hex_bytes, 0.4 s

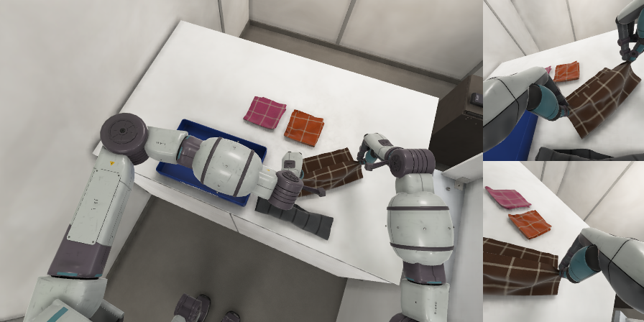R 398 932 361, -7 100 -6, 3 6 100, 0, tips 17 49 153, 25 62 154, 9 56 78. L 158 936 303, 20 98 -1, -4 0 -100, 0, tips 21 -48 154, 27 -64 155, 9 -56 78. Base. Camera 1847, -4 93 36, 100 4 0

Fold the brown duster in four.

8069068B68648687A1FFF8008008008008008008008008007C97068BE78D7FD7B7FFF800800800800800800800800800800800800
